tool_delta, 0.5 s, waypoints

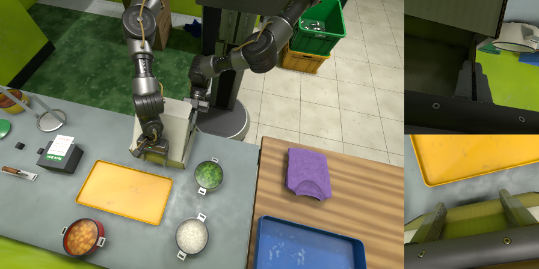R -175 770 278, -8 95 -30, -97 -1 25, 80. L -31 718 405, -22 41 -88, 97 1 -23, 3. Base. Camera 850, 2 89 46, 100 -3 0

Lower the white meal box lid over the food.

R500499500500500500500 L499500498500500499517 B500500501
